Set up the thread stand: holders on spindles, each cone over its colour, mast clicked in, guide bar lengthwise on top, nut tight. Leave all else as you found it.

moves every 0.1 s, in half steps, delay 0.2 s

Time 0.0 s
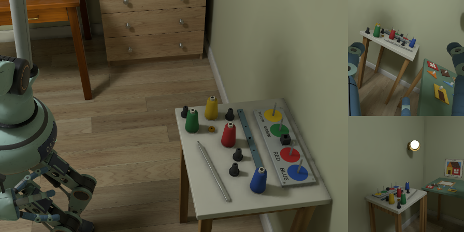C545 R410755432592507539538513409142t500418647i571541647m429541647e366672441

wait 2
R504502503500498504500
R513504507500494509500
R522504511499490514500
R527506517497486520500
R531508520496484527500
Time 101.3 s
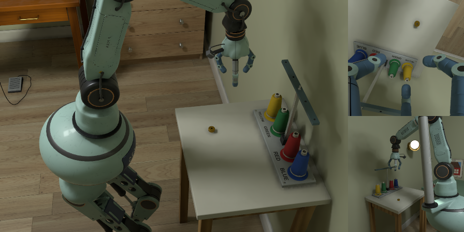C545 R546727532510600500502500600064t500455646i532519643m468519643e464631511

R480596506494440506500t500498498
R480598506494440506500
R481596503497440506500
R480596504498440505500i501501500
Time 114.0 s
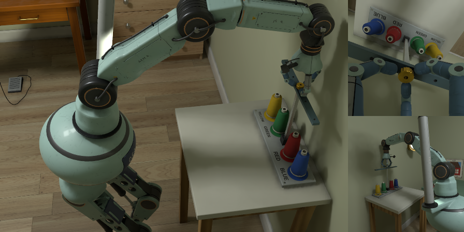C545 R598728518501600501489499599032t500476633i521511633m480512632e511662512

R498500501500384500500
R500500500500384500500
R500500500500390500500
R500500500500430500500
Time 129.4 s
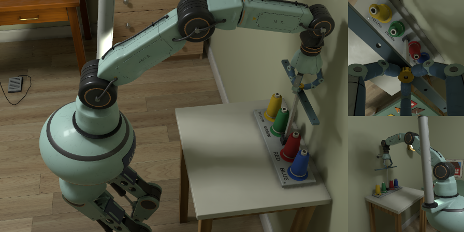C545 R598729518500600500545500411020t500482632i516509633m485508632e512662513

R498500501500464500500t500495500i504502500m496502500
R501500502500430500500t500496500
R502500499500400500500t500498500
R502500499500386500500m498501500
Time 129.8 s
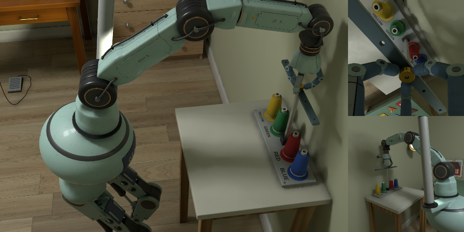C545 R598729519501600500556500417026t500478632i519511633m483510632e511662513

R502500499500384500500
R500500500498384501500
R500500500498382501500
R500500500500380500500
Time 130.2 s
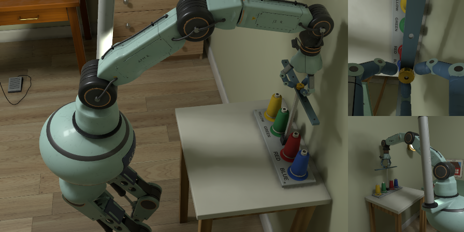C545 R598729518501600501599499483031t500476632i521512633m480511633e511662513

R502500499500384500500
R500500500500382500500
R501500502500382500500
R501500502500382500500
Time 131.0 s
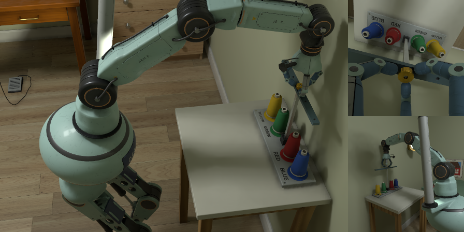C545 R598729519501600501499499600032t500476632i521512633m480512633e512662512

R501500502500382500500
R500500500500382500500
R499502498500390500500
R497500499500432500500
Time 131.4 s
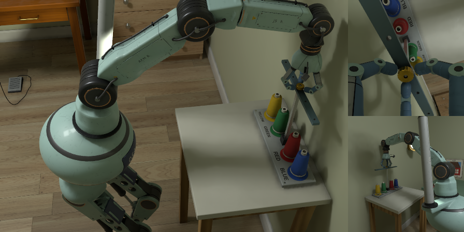C545 R598729519500600500423500564032t500476632i521512633m480512633e512662513

R500500500500474500500
hold
R500500500500500500500
Rt500505500i495497499m505498500
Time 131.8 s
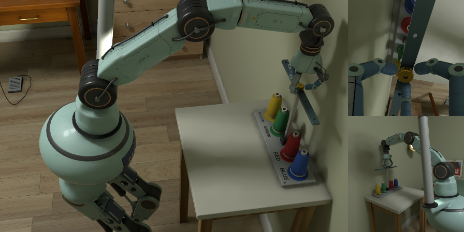C545 R598729519500600500401500516032t500476632i521512633m480512633e512662513

hold
Rm504498500
R503500501t500499500i499500500m504497500
Rt500498500m504497500
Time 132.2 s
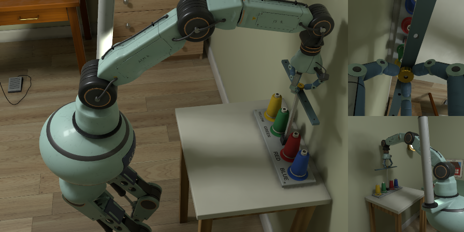C545 R598729519500600500401500516024t500480632i517510633m483510633e512662513

R500500500500502500500t500500499i498499499m502499499
R500500500500510500500t500504498i494496496m504497496
R500500500500546500500t500506497i491495495m507496494
R502500499500586500500t500504498i493496496m506496496
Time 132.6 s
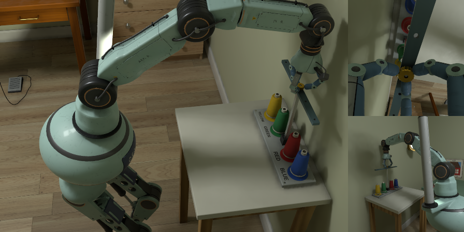C545 R598729519500600500401500516024t500479632i518510633m485509633e512662513

R502500499500604500500
R502500499500610500500t500504498i492496496m506496496
R500500500500610500500t500505498i491496495m507495495
R500500500500610500500
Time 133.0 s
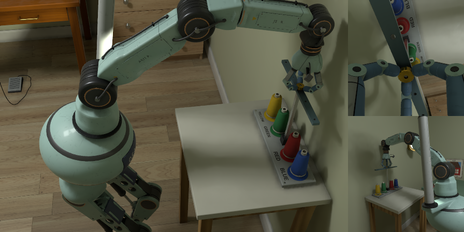C545 R598729519501600500430500571021t500481632i517509632m486509632e512662513

R500498500500610500500t500505497
R500500500500610500500
R499500498502612499500
R499498498502608499500
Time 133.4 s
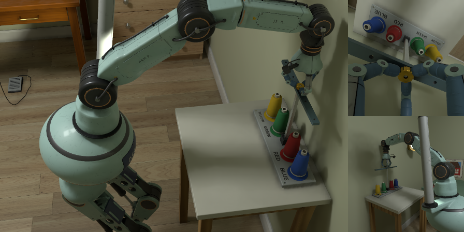C545 R598729519501600500505500600021t500481632i516509632m486509632e512662513

R500498500500610500500
R500498500500610500500
R498498501500608500500
R497498499500610500500
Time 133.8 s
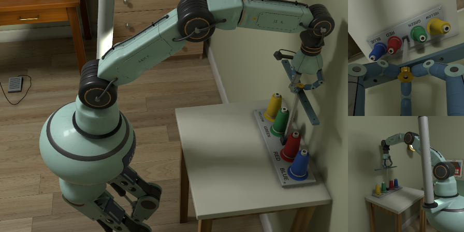C545 R598729519501600500576499565020t500481631i516509632m485509632e512662513

R498498501502608499500
R498498501502608499500
R498498501500610500500
R498498501500610500500
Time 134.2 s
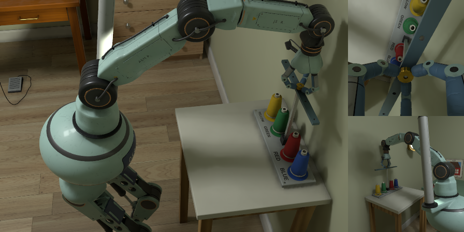C545 R598729518501600500599499490021t500481631i516509632m485509632e512662513

R499498503500610500500
R499498503500604500500
R499498503500566500500
hold
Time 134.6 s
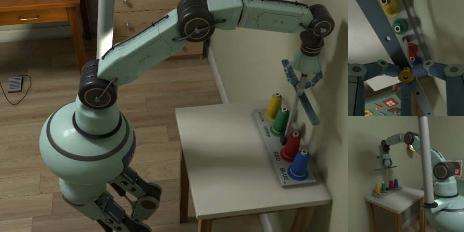C545 R598729518500600500561500420021t500481631i516509632m485509632e512662513

hold
hold
Rt500503499i496498498m504497498
R499500503500494500500t500499500i499500500m501500500
R499500503500482500500t500498500i502501500m498501500
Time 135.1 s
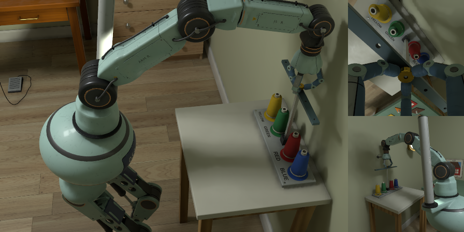C545 R598729518500600500544500410021t500481631i516509632m485509632e512662513

R499500503500464500500t500496500i503502500m497502500
R498500501500430500500t500496500i503501499m497501499
R500500500500398500500t500498500
R502500499500384500500m498501500
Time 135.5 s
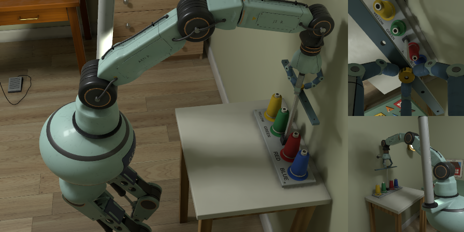C545 R598729519500600500561500421027t500478632i518511633m482511633e512662513

R502500499500384500500i501500500m498501500
R500500500500382500500
R500500500500384500500t500500501i501500501
R500500500500384500500t500499501
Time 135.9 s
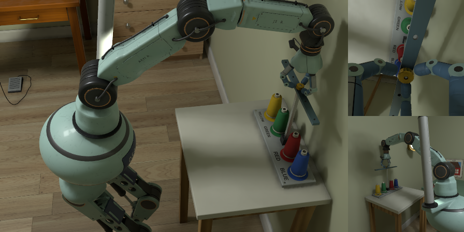C545 R598729519501600500600500494030t500477632i520512632m480511632e512662513

R502500499500384500500
R500500500500382500500
R501500502500380500500
R501500502500382500500
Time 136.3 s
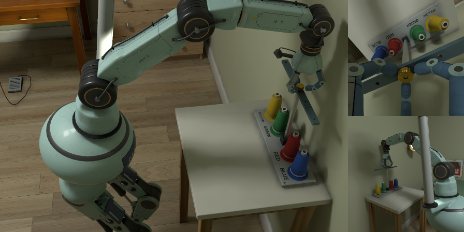C545 R598729519501600501577499564031t500476632i520512633m480512632e512662513

R500500500499384498500
R500500500499384498500
R498500501498382501500
R499500503498382501500
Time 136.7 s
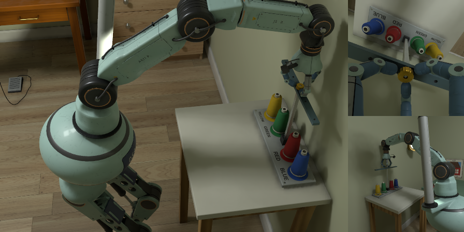C545 R598729519501600501488499599032t500476633i520512633m480512632e512662513

R500500500500382500500
R500500500500382500500
R500500500500392500500
R500500500500432500500
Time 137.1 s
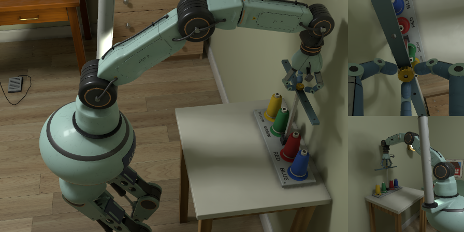C545 R598729519500600500416500554032t500476633i520512633m480512632e512662513

R500500500500474500500
hold
hold
R499500498500502500500t500505500i495497500m504498500
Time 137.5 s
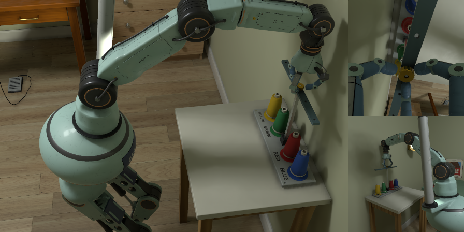C545 R598729519500600500401500515032t500476633i520512633m480512632e512662513

hold
Rt500505500m504498500
R498502501t500501500m504498500
R498502501500502500500t500498500i500500499m504497500
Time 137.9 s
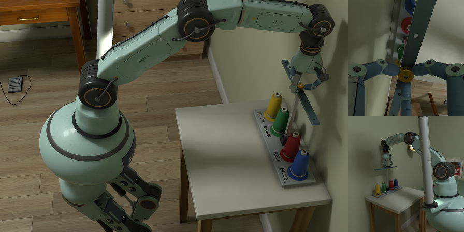C545 R598729519500600500401500516025t500479633i518510633m482511632e512662513

R500500500500510500500m501499500
R501500502500546500500t500503498i496498497m502499498
R500500500500586500500t500506497i492496496m505497496
R502500499500604500500t500505498i493496497m504497497
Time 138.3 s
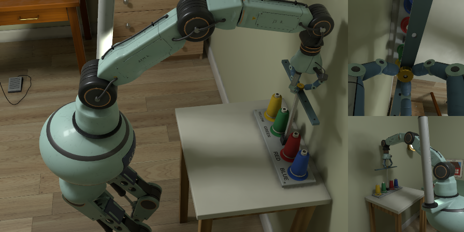C545 R598729519500600500403500523023t500478633i517510633m485509633e511662513

R502500499500610500500t500504498i493497497m505497497
R500500500500610500500t500505498i493496496m506496496
R500500500500610500500t500505497i492496495
R500500500500610500500t500506497i491495495m508495495
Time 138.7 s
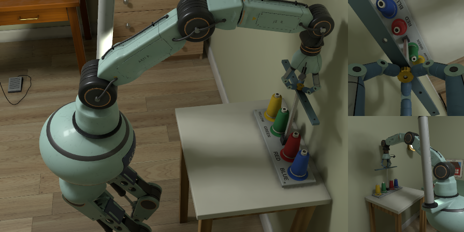C545 R598729519500600500438500578021t500480632i516509632m485509632e512662513

R499500498500610500500
R499498498500610500500
R499498498500608500500
R499500498500610500500
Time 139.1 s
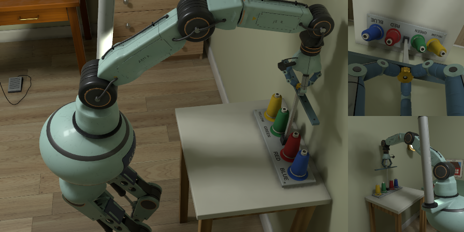C545 R598729519500600500525500597020t500481632i515509632m485508632e512662513

R497500499500608500500
R497498499500610500500
R497498499502610499500
R497500499502610499500
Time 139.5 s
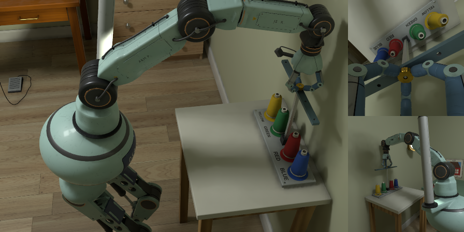C545 R598729519500600500587500549020t500481632i515509632m485509632e512662513

R497500499500612500500
R498498501500610500500
R496498502500610500500
R496500502500610500500
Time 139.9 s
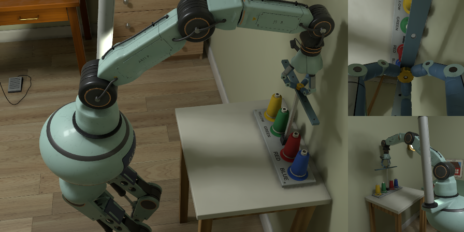C545 R598729518500600500595500469020t500481632i515509632m485509632e512662513

R496500502500602500500
R496498502500564500500i491495493
R498498501500524500500
hold
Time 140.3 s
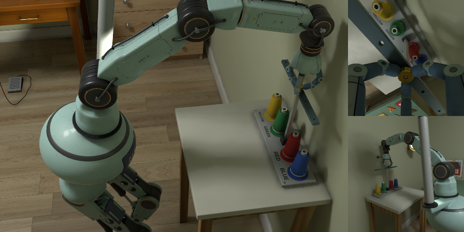C545 R598729518500600500548500413020t500481632i515509633m486509632e512662513

hold
Rt500504498i493496496m506496497
R496498502500494500500t500501499i497499499m502499499
R496498502500480500500t500499500i501500500m499500500
R498500501500462500500t500497500i502501500m497501500
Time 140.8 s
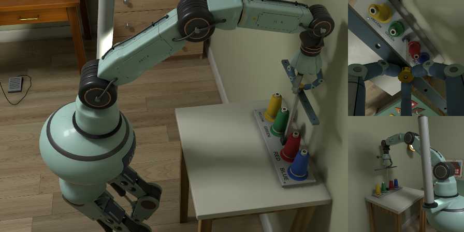C545 R598729518500600500544500410020t500481632i515509632m486509632e512662513

R498500501500430500500t500495500i503501499m496502499
R501500502500398500500i503501499m497502500
R501500502500386500500t500498500
R500500500500382500500m498501500
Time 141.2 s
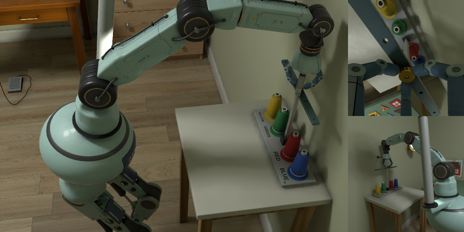C545 R598729518500600500569500427026t500478632i518512633m483510632e511662513

R500500500500382500500m498501500
R502500499500384500500
R502500499500384500500i501500501
R500500500500382500500
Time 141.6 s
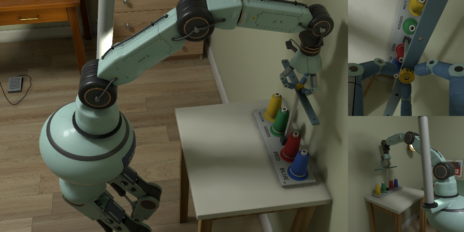C545 R598729519500600500600500505031t500476632i520512632m481512632e511662513

R500500500500384500500
R501500502500382500500
R501500502500382500500
R501500502500382500500
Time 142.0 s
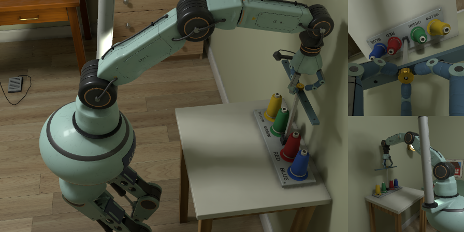C545 R598729519501600501560499580032t500476632i521512633m480512632e511662512

R500500500500382500500
R500500500500382500500
R498500501500384500500
R498500501500384500500
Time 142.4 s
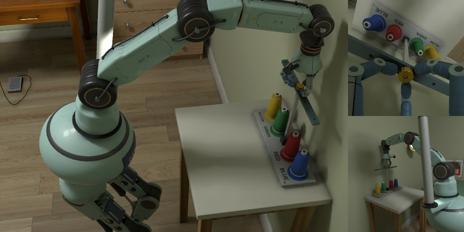C545 R598729519500600501477499597032t500476632i521512633m480512632e512662513

R498500501499384498500
R500500500499390498500
R500500500500430500500
hold
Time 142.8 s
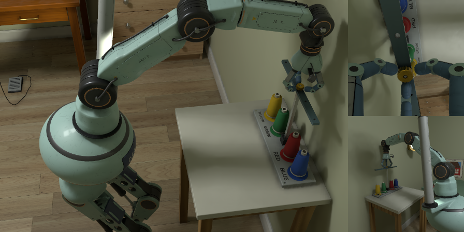C545 R598729519500600501416500554032t500476632i521512633m480512632e511662513

R500500500500496500500
hold
Rt500505501i495497500m504497501
hold
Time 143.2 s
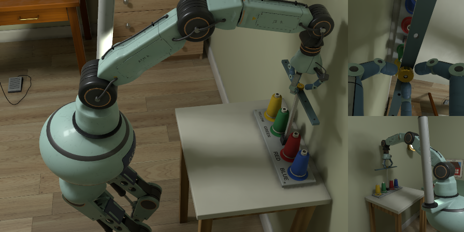C545 R598729519500600501401500515032t500476632i521512633m480512632e511662513

R502500499500502500500
Rt500499500m505497500
R500500500i500500499m505497499
R500500500500502500500m505497499
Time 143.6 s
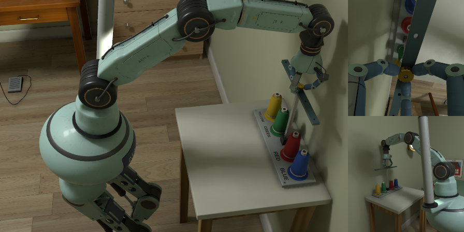C545 R598729519500600501401500516023t500480633i517510633m483509633e512662513

R500500500500510500500t500503498i496497497m503499497
R500500500500550500500t500505497i493496496m505497496
R502500499500592500500t500504498i494497497m503498497
R502500499500612500500i494497497m504497497
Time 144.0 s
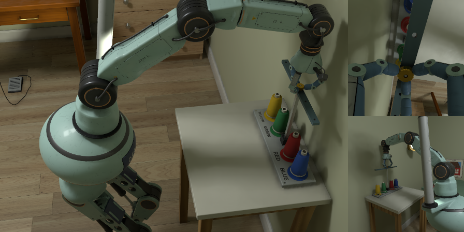C545 R598729519500600501402500519023t500479633i518510633m486508633e512662513

R501498497500616500500t500504498i493497496m505496496
R499498498500616500500t500505498i493496496m506496496
R499500498500618500500t500505497i492495495m507495495
R499498498500618500500t500506497i492495495m508495494
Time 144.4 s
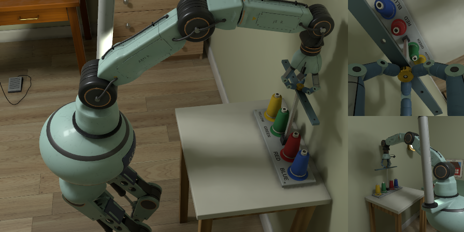C545 R598729519501600500451500587021t500480632i516510632m486508632e512662513

R499498498500614500500i491495495m509495494
R499498498500618500500
R497498499500608500500m508494494
R497498499500570500500
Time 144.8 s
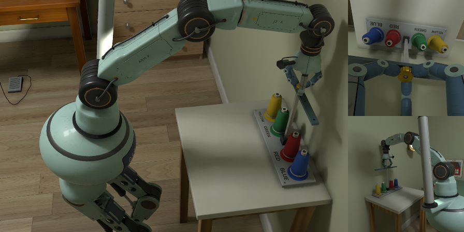C545 R598729519501600500534500594020t500481632i516510632m486509632e512662513

R497498499502526499500
hold
R497498499500500500500
Rt500507496i488497493m509490492
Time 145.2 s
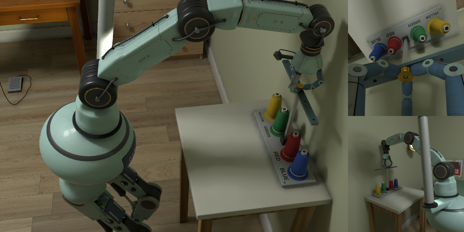C545 R598729519501600500570499571020t500481632i516507632m487510632e512662513

Rt500512492i481493487m515486486
R497498499500506500500t500515490i478492483m518484482
R497498499500546500500
R499498498500590500500
R497496499500614500500
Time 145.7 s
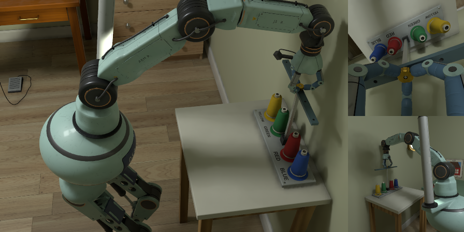C545 R598729519501600500574499567018t500482632i515508632m486510632e512662513

R497496499500610500500m518484483
R498498501500570500500
Ri477495484m516481484
hold
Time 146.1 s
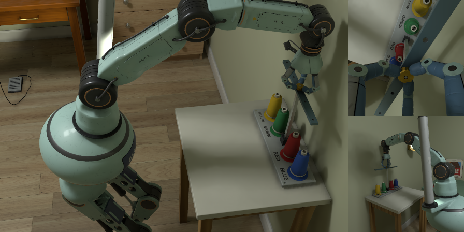C545 R598729518500600500600500505018t500482631i516505632m488512631e512662513

Ri477498485m514480484
R499496498502506499500
R499498498502526499500i478499485m514479483
R496498497500544500500
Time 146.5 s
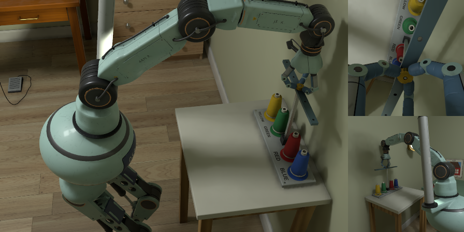C545 R598729519500600500600500493018t500482631i515504631m488513632e512662513

R496498497500534500500i478500486m514477483
hold
Ri477502486m512475482
R498498496500502500500
